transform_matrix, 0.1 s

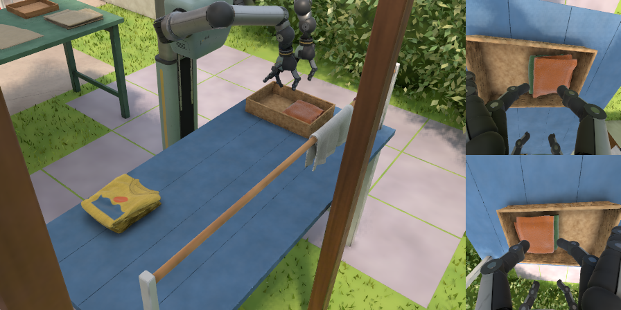R 547 -3 979, 12 8 -99, -99 1 -12, 45, tips 0 -32 145, 23 103 129, 0 30 147, -23 101 131. L 548 142 969, 10 -8 -99, 99 0 10, 46, tips 0 33 145, 23 -102 129, 0 -31 147, -23 -102 129. Base. Camera 1360 -1542 1908, -46 65 -61, 80 60 3
right matrix: -0.003 -0.993 0.116 0.547 -0.997 0.012 0.075 -0.003 -0.076 -0.115 -0.990 0.979; gripper: 0.045; thumb: 0.000 -0.032 0.145; index: 0.023 0.103 0.129; middle: 0.000 0.030 0.147; ring: -0.023 0.101 0.131
left matrix: 0.008 0.995 0.102 0.548 0.997 0.000 -0.079 0.142 -0.079 0.102 -0.992 0.969; gripper: 0.046; thumb: 0.000 0.033 0.145; index: 0.023 -0.102 0.129; middle: 0.000 -0.031 0.147; ring: -0.023 -0.102 0.129
base: 0.000 0.000 0.000

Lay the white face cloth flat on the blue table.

right matrix: -0.002 -0.992 0.128 0.555 -0.998 0.011 0.069 -0.016 -0.070 -0.127 -0.989 0.997; thumb: 0.000 -0.033 0.145; index: 0.023 0.103 0.130; ring: -0.023 0.104 0.128
left matrix: 0.005 0.993 0.119 0.557 0.997 0.004 -0.074 0.144 -0.074 0.119 -0.990 0.988; gripper: 0.045; thumb: 0.000 0.032 0.145; index: 0.023 -0.102 0.130
